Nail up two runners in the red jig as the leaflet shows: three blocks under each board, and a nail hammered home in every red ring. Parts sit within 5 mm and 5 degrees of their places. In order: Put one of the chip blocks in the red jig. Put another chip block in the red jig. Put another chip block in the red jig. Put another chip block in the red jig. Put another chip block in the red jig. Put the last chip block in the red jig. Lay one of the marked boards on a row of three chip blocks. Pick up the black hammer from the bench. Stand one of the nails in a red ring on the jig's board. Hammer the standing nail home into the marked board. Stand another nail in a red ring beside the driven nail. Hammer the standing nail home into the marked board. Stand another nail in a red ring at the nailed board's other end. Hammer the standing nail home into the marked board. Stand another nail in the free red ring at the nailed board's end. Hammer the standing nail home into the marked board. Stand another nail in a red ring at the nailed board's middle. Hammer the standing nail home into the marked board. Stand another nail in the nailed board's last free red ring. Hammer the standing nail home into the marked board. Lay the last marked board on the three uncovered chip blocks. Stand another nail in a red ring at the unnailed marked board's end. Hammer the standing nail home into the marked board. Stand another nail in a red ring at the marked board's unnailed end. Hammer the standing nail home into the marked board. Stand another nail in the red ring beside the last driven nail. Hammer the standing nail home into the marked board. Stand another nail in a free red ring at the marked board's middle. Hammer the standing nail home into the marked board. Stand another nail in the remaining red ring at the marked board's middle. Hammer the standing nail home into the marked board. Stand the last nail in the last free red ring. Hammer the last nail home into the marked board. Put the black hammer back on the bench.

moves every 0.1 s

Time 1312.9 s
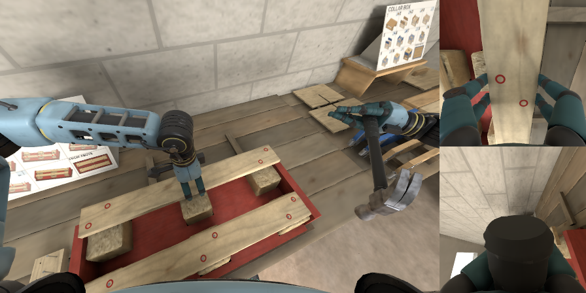C551 R588570345408501539499600496000t519522627i519532641m481511640r481490640e627553249 L478611304500600502461498592068t519542631i519458631m481458631r481542631e404540291 E500550

Ri500438478 L504507468
hold
Ri500440480
hold
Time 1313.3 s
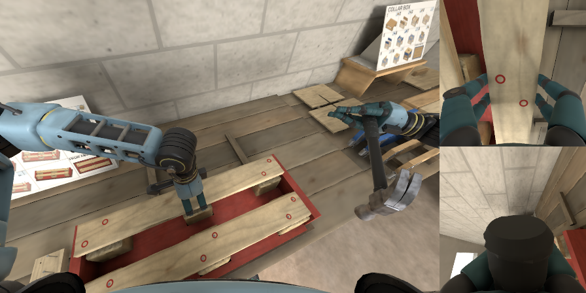C551 R588571345408501539499600495000t519522627i519532641m481507638r481490640e627553249 L480613296500600501461499592068t519542631i519458631m481458631r481542631e405541292 E500550

Rm500492498
Ri500438478
Rm500493499
Ri500440480
hold
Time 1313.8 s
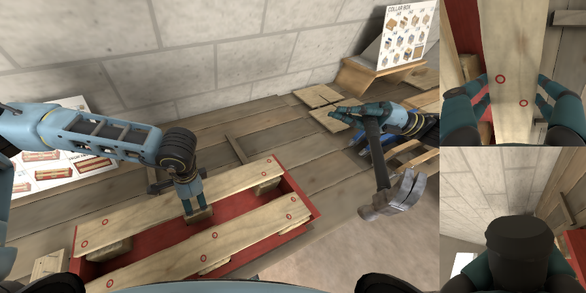C551 R588571345408501539499600495000t519522627i519532641m481512640r481490640e627553249 L480613296500600500461500592068t519542631i519458631m481458631r481542631e405541292 E500550

Rm500491498
Ri500438478m500491498
L499500498
Ri500440480 L499501499500500499500
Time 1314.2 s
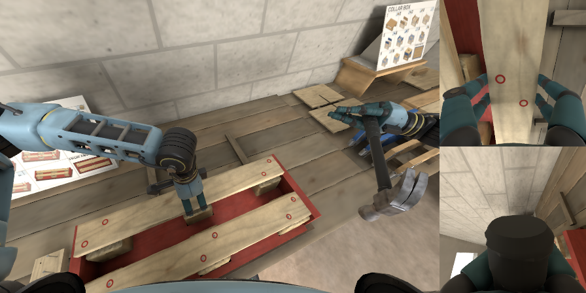C551 R588571345408501539499600495000t519522628i519531641m481513640r481490640e627553249 L480613296500600500461500592068t519542631i519458631m481458631r481542631e405541292 E500550

L500502499501500498500
L500503500
Ri500438478m500489497 L501504500501500498500
L501505500501500497500
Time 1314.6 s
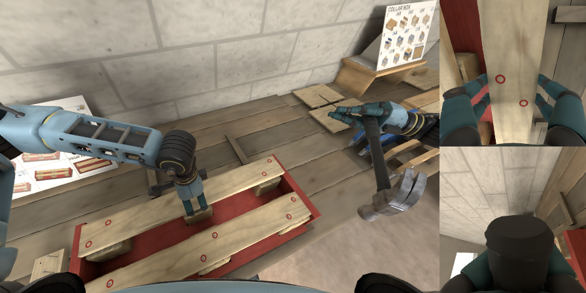C551 R588571345408501539499600495000t519522627i519531641m481513640r481490640e627553249 L480614297501600501461500592068t519542631i519458631m481458631r481542631e405542292 E500550

Ri500440480m500489497 L500504499
Rm500488496 L497501498
Rm500489497 L495499497
Ri500438478 L495499497
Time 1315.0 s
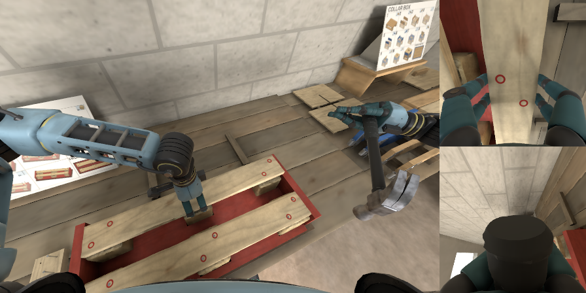C551 R588571345408501539499600495000t519522627i519532641m481507638r481490640e627553249 L480616296504600502461500592068t519542631i519458631m481458631r481542631e404543291 E500550

L496501498500500501500
Ri500440480m500493499 L498503498
L499504499499500502500
Rm500491498 L499504499
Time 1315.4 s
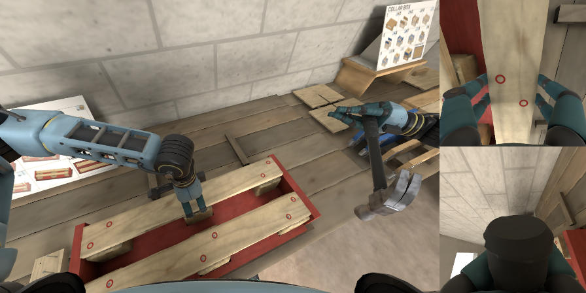C551 R588571345408501539499600495000t519522627i519532641m481510639r481490640e627553249 L480617296502600501461500592068t519542631i519458631m481458631r481542631e404543291 E500550

Ri500438478m500489497 L499504499499500502500
L499504498
Ri500440480
Rm500489497
hold
Ri500438478
Rm500490498
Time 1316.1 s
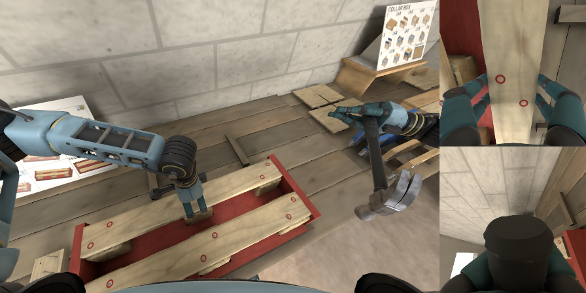C551 R588571345408501539499600495000t519522627i519531641m481507639r481490640e627553249 L480618296500600500461500592068t519542631i519458631m481458631r481542631e405544292 E500550

Ri500440480m500491498
Rm500493498 L499501499
Rm500492498 L499502499t500478497i500536492m500535492r500465492
Ri500438478 Lt500491500i500514499m500514499r500486499
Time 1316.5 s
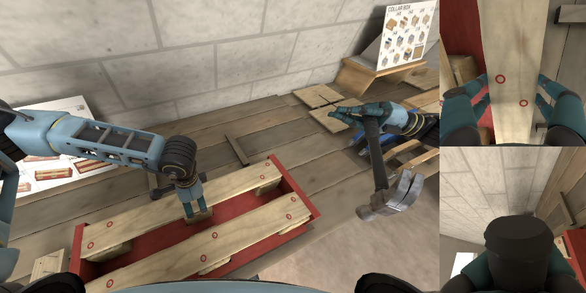C551 R588571345408501539499600495000t519522627i519532641m481509639r481490640e627553249 L480618296500600500461500592068t519542631i519458631m481458631r481543631e405544293 E500550

L499502499t500501500i500499500m500499500r500501500
Ri500440480 Lt500503500i500497500m500497500r500503500
Lt500505500i500495500m500495500r500505500
Lt500508500i500493500m500493500r500508500
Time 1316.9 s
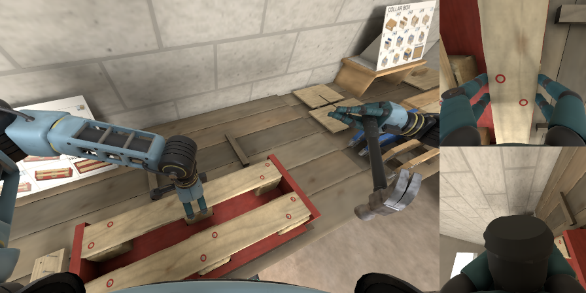C551 R588571345408501539499600496000t519522627i519532641m481511640r481490640e627553249 L480619296500600500461500592074t519545631i519454631m481455631r481545631e405544293 E500550

Ri500438478 Lt500508500i500492500m500492500r500508500
Lt500507500i500495500m500495500r500508500
Ri500440480 L499500499i500499500m500499500
Ri500438478 L499489499t500500501r500501500
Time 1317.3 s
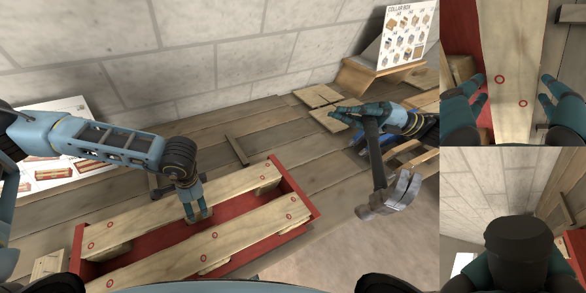C551 R588571345408501539499600495000t519522628i519531641m481511640r481490640e627553249 L480619296500600500461500592089t519553631i519448631m481448631r481553631e405544293 E500550

L499477498t500494501i500508501m500507501r500491501
L499468499t500497500i500501500m500501500r500497500
Ri500440480 L499467499t500494500i500510501m500509501r500491501
Rm500490498 L499475499t500501500i500498500m500498500r500501500
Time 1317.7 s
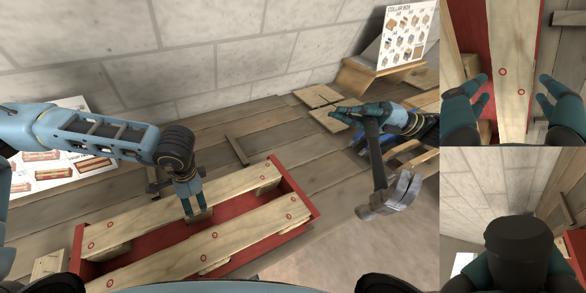C551 R588570345408501539499600496000t519522627i519531641m481511640r481490640e627553249 L480610296501600501461500592081t519549631i519452632m481452632r481549631e404540291 E500550

Lt500501500
Ri500438478 Li500495499
Rm500490498
Ri500440480m500490498 Lm500499499
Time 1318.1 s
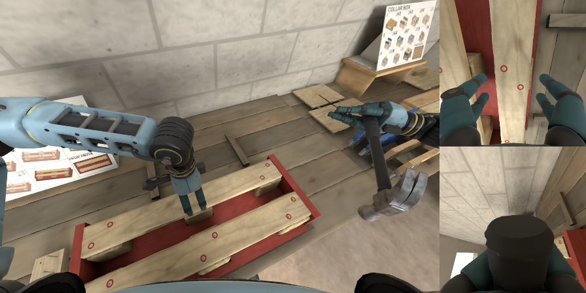C551 R588571345408501539499600495000t519522628i519531641m481514640r481490640e627553249 L480607296500600500461500592084t519550631i519450631m481450632r481550632e404539291 E500550

hold
hold
Ri500438478 L491498504t500490500i500511500m500510500r500491500
Rm500488498 L483496511501502499500t500489500i500512500m500512500r500489500
Ri500440480 L468492521501504498500t500489499i500512500m500512500r500489499e473500479
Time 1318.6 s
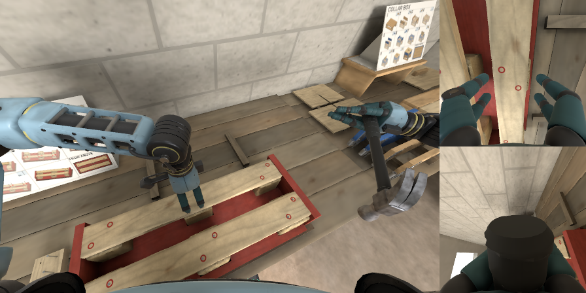C551 R588571345408501539499600495000t519522628i519531641m481514640r481490640e627553249 L477606298501600500461500592070t519543632i519457631m481457631r481544632e401539289 E500550

L457490528502506497500t500489500i500512500m500512500r500489500e465499470
L448489531502507497500t500488500i500512500m500512500r500489500e460502463
Ri500438478m500487497 L444489530502507497500t500488500i500512500m500512500r500488500
L441490526502507498500t500488500i500512500m500512500r500488500
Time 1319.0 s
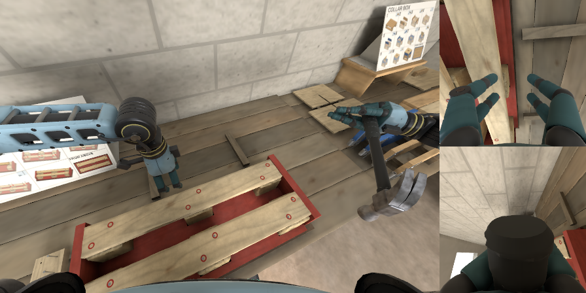C551 R588571345408501539499600496000t519522628i519531641m481513640r481490640e627553249 L462603308505600502469500595042t519529631i519470631m481470631r481531631e389540277 E500550

Ri500440480 L438492521502506499500t500488500i500512500m500512500r500487500
Rm500487496 L436493516502506500500t500489500i500512500m500512500r500487500
Rm500487496 L435494511502506500500t500494500i500505500m500505500r500494500
Ri500438478 L435495505501505501500t500497500i500505500m500505500r500494500
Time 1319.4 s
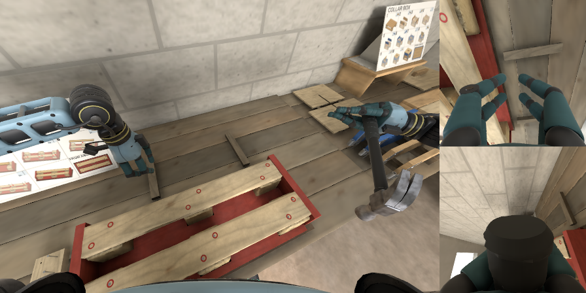C551 R588571345408501539499600495000t519522627i519532641m481507639r481490640e627553249 L440600315507600504476498597017t519516631i519483631m481483631r481518631e379544261 E500550

Rm500488496 L434496500501505501500t500495499i500507498m500507498r500492498
Ri500440480 L434497495501505501500t500499500i500501500m500501500r500498500
L434497490501505501500i500501500m500501500
Rm500492498r500498500 L436498485500505501500
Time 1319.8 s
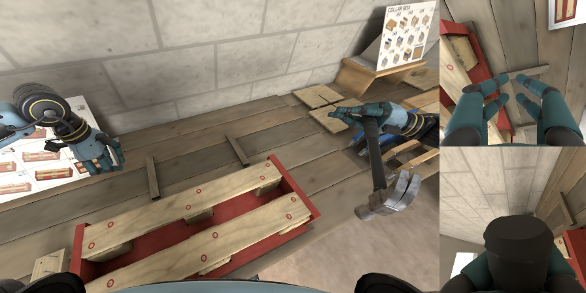C551 R588571345408501539499600495000t519522627i519532641m481504637r481490640e627553249 L418599314508600505482497598011t519513631i519486631m481486631r481514631e374549245 E500550

R497498499i500438478 L437498481500505501500t500501500r500501500
R490496501494499501500m500493498r500501500 L438497476499505501500
R480495505493498501500i500440480r500501500 L440497472499505502500e501514460
R464492511491497502500i500438478m500493498 L442497468499505502500e503514460
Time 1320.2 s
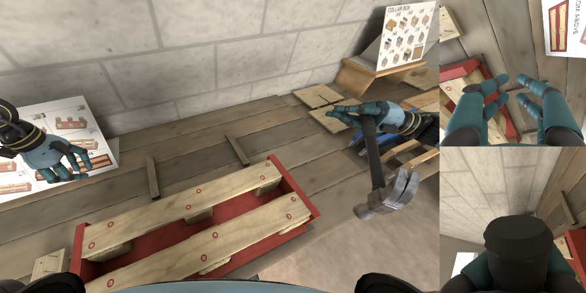C551 R585570346408501538499600494000t519522627i519531641m481505638r481489640e627553250 L396598306508600504488497599012t519514631i519486631m481486631r481515631e373553230 E500550

R450490515489496503500 L444497465499505502500i500499500e505515463
R441488518488495503500m500494499r500499500 L446497461499505501500e508515463
R438488519487494503500i500440480r500500499 L449497457499505501500e510514464
R437488519487494503500 L453497454499504501500e511507464
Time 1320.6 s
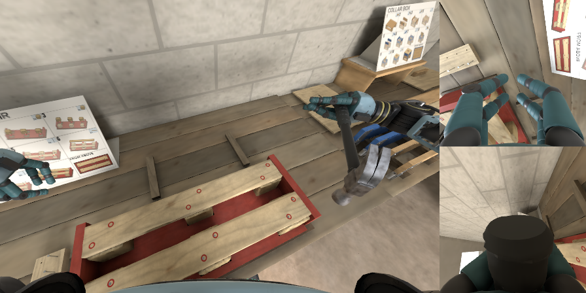C551 R567567352405501532497599486000t519522628i519531641m481509639r481489640e625553259 L378597293507600503494497600013t519514631i519485631m481486631r481515631e376559216 E500550

R437488519487494504500m500493499 L456497451498504501500e512496462
R437488519487495504500i500438478m500494499 L459496448498504502500e514484460
R438487519487495503500r500501500 L461494446498505502500e516476461
R438487519487495503500i500440480m500493499r500500501 L462494445498505502500e517477465
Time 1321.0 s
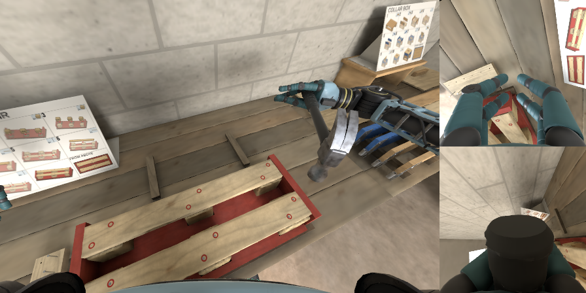C551 R545563359403500524494597476000t519522628i519531641m481514640r481490639e619552272 L363596276506600502499498600013t519514631i519485631m481486631r481515631e382555202 E500550

R441488518488495503500 L465494447498504501500
R458491512490497502500 L476496463499503501500
R479495506i500438478m500490498 L488498481
Rm500489498
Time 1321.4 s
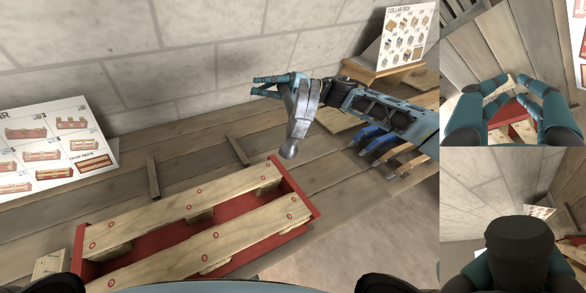C551 R529561363402499519493595468000t519522627i519531641m481515641r481490640e612552282 L354595262505600500504499600013t519514631i519485631m481486631r481515631e387552194 E500550

Ri500440480r500499500
Ri500438478m500488497r500500499
hold
R500499498496500499500m500487497
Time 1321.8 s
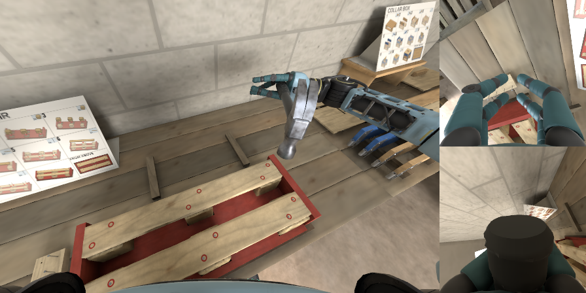C551 R529561363402499520493595468000t519522628i519531641m481512640r481490639e612552282 L354595262505600500504500600013t519514631i519485631m481486631r481515631e386552194 E500550

Rm500487497
Ri500440480m500487497r500501500 L501500499
Ri500438478m500488497r500500501
hold
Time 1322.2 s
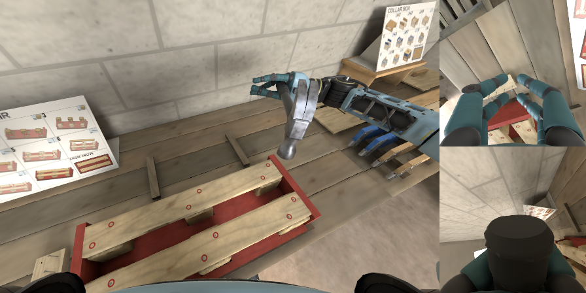C551 R529561363402500520493595469000t519522628i519531641m481509639r481490639e612552282 L354595262505600500504500600013t519514631i519485631m481486631r481515631e387552194 E500550

R500498499i500440480
Rm500491498
hold
Ri500438478r500499500 B500497504
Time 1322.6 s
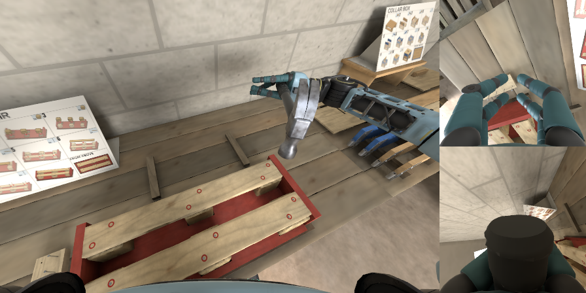C551 R528561363402500520493595469000t519522628i519531641m481511640r481490640e612552282 L354595262505600500504500600013t519514631i519485631m481486631r481515631e387552194 E500550

Rm500490498r500500499 B501490515
Ri500440480m500491498r500499500 B504479530
Ri500438478r500500499 B506468546
B507459559
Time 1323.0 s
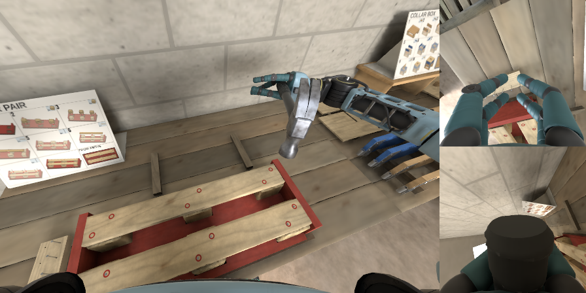C551 R529561364402500520494595469000t519522628i519531641m481514640r481490639e612552279 L355595262505600500504500600013t519514631i519485631m481486631r481515631e385552197 E500550

L504498499500500500500 B509453568
Ri500440480 B510450572
Ri500438478r500500501 L500500499 B510450573
B509453570
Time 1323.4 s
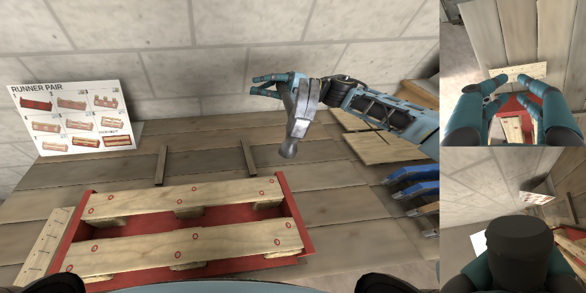C551 R528561364402500520494595469000t519522628i519531641m481514640r481489640e610552279 L354595262505600500504500600013t519514631i519485631m481486631r481515631e383552197 E500550

Ri500440480m500488497 B509458562
B507465551
Ri500438478m500488497 B504474537
Rm500487496r500499500 B502486521
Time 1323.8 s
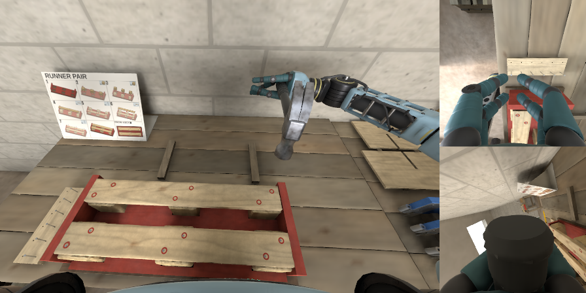C551 R528561363402500520493595469000t519522628i519531641m481510639r481490640e610552281 L354594261505600500504500600013t519514631i519485631m481486631r481515631e384551195 E500550

Ri500440480
Rm500488496
Rm500489496r500501500
Ri500438478r500501500
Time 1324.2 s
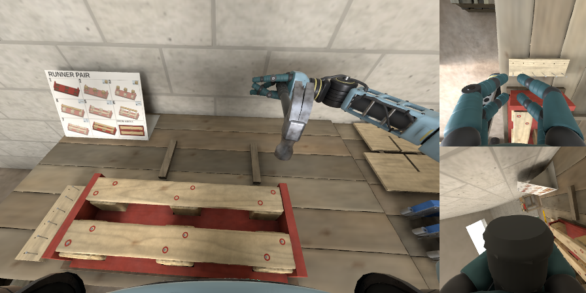C551 R529561363402500520494595469000t519522627i519531641m481504637r481489640e612552282 L354595262506600500504500600013t519514631i519485631m481486631r481515631e387552194 E500550

hold
Ri500440480m500493498r500499500
Ri500438478
Rm500494499
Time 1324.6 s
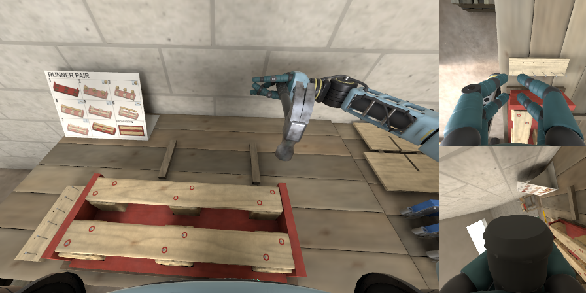C551 R529561363402500520493595469000t519522628i519531641m481504637r481488640e612552282 L354595262505600500504500600013t519514631i519485631m481486631r481515631e386552194 E500550

hold
Rm500493499
Ri500440480m500493499
Ri500438478
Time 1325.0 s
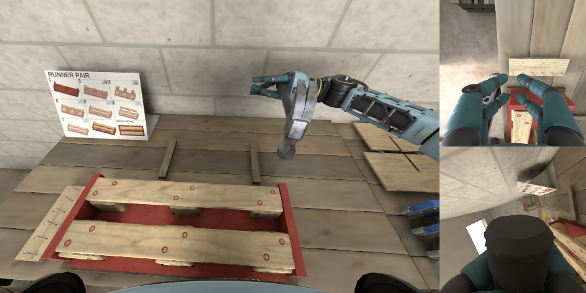C551 R528561363402500520493595469000t519522628i519531641m481509639r481488640e612552282 L354595262505600500504500600013t519514631i519485631m481486631r481515631e387552194 E500550

R501500498m500494499 L500502499
R500507498i500440480e500509501 L500508499e500509501
R500516499m500493498e499518501 L500517499e499518501
R500525499m500489498e499525501 L501525499e500526500
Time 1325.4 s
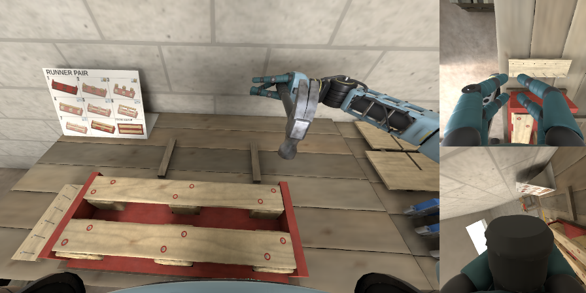C551 R528561364402500520493595469000t519522628i519531641m481513640r481488640e612551282 L354595262505600500504500600013t519514631i519485631m481486631r481515631e386550195 E500550

R501527499i500438478e499524501 L501528499e500525499
R501525499e500522501 L501526498e500523500
R501518498i500440480m500490498e500519500 L500519498e499522501
Ri500438478e500511500
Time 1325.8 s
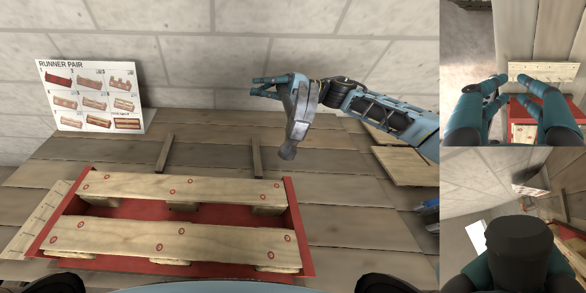C551 R529561363402500520493595469000t519522628i519531641m481515641r481488640e612552282 L354595261505600500504500600013t519514631i519485631m481486631r481515631e387550194 E500550

Ri500440480
Ri500438478
hold
Rm500488497
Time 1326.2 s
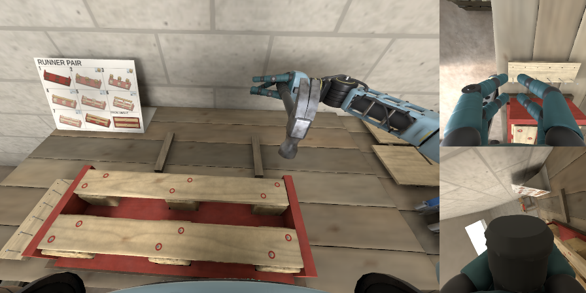C551 R529561363402500520493595469000t519522628i519531641m481514641r481488640e612553282 L354595262505600500504500600013t519514631i519485631m481486631r481515631e387551194 E500550

Ri500440480
Ri500438478m500488497
Rm500487496
Rm500487496
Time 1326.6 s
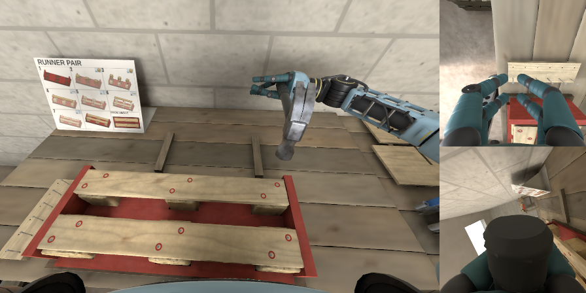C551 R529561363402500520493595469000t519522628i519531641m481508639r481488640e612553282 L354595262505600500504500600013t519514631i519485631m481486631r481515631e387551194 E500550

Rm500487496
Ri500440480m500489497
Ri500438478 L501501499
L504507499
L508516498
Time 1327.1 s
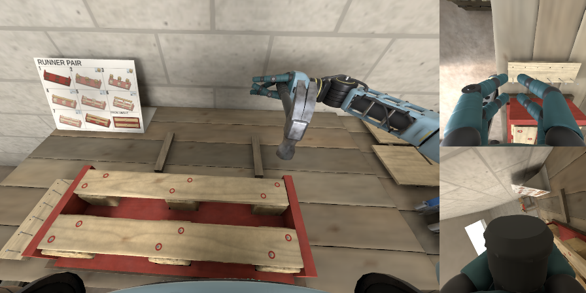C551 R529561363402500520493595469000t519522628i519531641m481506638r481488640e612553282 L354596262505600500504500600013t519514631i519485631m481486631r481515631e387551194 E500550

Rm499492498 L513530498
Ri500440480e500497501 L516540498e506506493
Ri500438478 L516542498e505508494
Rm499492498 L513538498
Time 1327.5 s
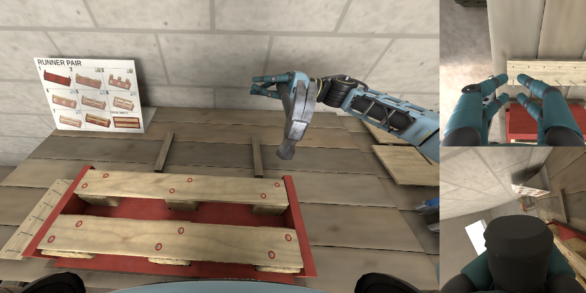C551 R529561363402500520493595469000t519522628i519531641m481507639r481488640e612553282 L359608261505600500504500600013t519514631i519485631m481486631r481515631e388553192 E500550

L507531498
Rm499493498 L503526499
Ri500440480m499493499 L501523499
Ri500438478 L501520499
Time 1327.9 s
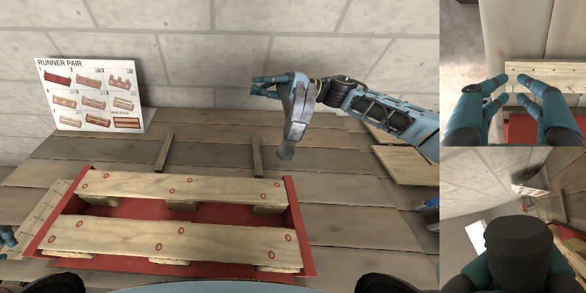C551 R529561363402500520493595469000t519522628i519531641m481509639r481488640e612553282 L361619261506600500504500600013t519514631i519485631m481486631r481515631e388554192 E500550

Rm499493499 L500513499
Rm499493499 L500505499
Rm499490498
Ri500440480
Ri500438478
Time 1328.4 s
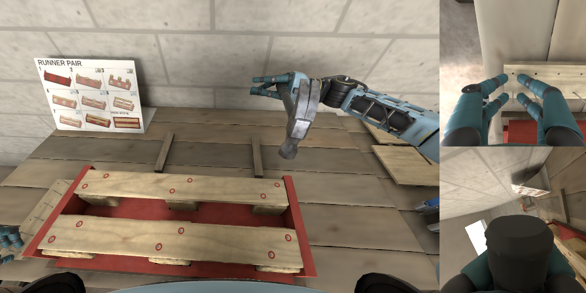C551 R529561363402500520493595469000t519522628i519531641m481514640r481488640e612553282 L361622261505600500504500600013t519514631i519485631m481486631r481515631e388554192 E500550

hold
Rm499488497
hold
Ri500440480
Ri500438478m499490498
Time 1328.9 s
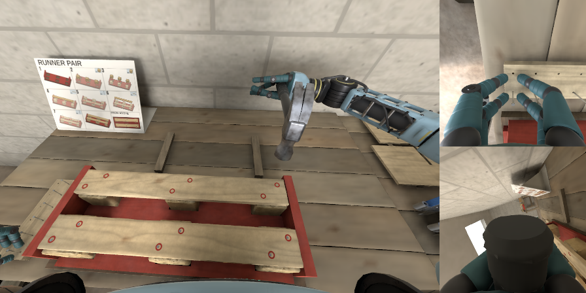C551 R529561364402500520493595469000t519522628i519531641m481510639r481488640e612553282 L361622261505600500504500600013t519514631i519485631m481486631r481515631e388554192 E500550

Rm499490498
hold
Rm499490498 L500500499
Ri500440480
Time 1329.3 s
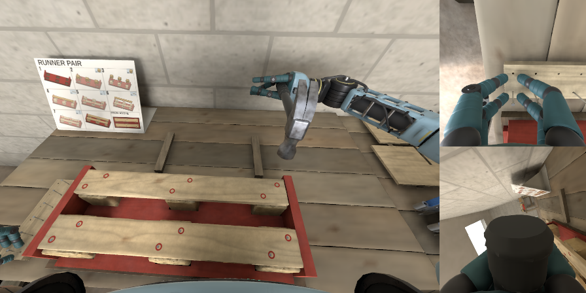C551 R529561363402500520493595469000t519522628i519531641m481512640r481488640e612553282 L361622261505600500504500600013t519514631i519485631m481486631r481515631e388554192 E500550

Ri500438478m499490498 Lt500495500i500505500m500505500r500495500
Rm499490498
Lt500495500i500505500r500495500
Lt500495500i500505500m500505500r500495500
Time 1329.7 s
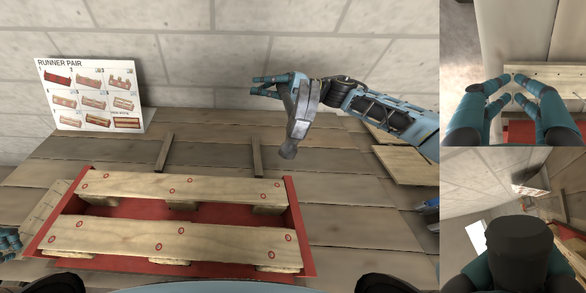C551 R529561363402500520493595469000t519522628i519531641m481514640r481488640e612553282 L361622262505600500504500600003t519509631i519490631m481490631r481510631e388554192 E500550

Ri500440480m499488497 Lt500495500i500505500m500505500r500495500
Ri500438478 Lt500496500i500505500m500505500r500495500
Lt500499499i500502499m500502499r500497499
Rm499487496 Lt500499499
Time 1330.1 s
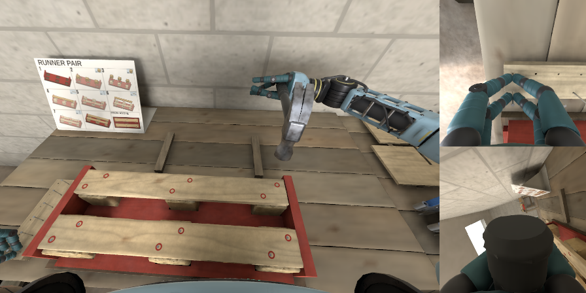C551 R529561364402500520493595469000t519522628i519531641m481510639r481488640e612553282 L361622262505600500504500600000t519506631i519492631m481492632r481508632e388554192 E500550

Rm499487496
Ri500440480m499489497
Ri500438478
hold
Rm499492498
L500497498
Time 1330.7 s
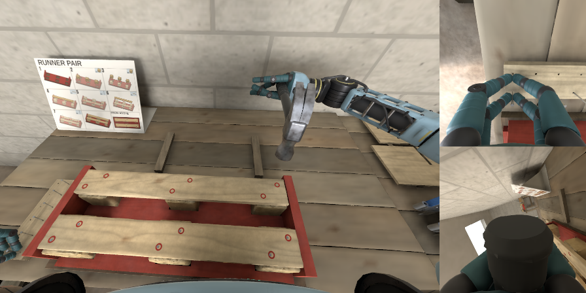C551 R529561363402500520493595469000t519522628i519531641m481507638r481488640e612553282 L361622262505600500504500600000t519506631i519492631m481492631r481508631e388554192 E500550

Ri500440480m499492498 L500493498
Ri500438478 L501487499e501503499
L500483499
Rm499492499 L494484500
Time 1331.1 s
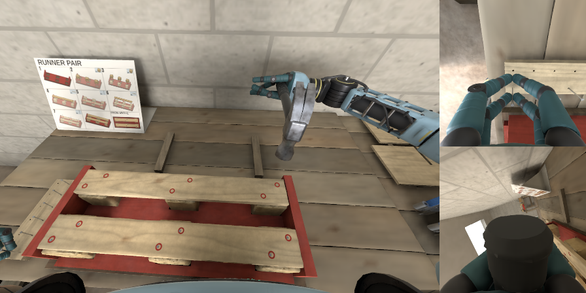C551 R529561363402500520493595469000t519522628i519531641m481508639r481488640e612553282 L361618261505600500504500600000t519506631i519492631m481492631r481508631e389554192 E500550

L486488499
Ri499440480 L478493500
Ri500438478m499491498 L474497500
Rm499488497 L478502500
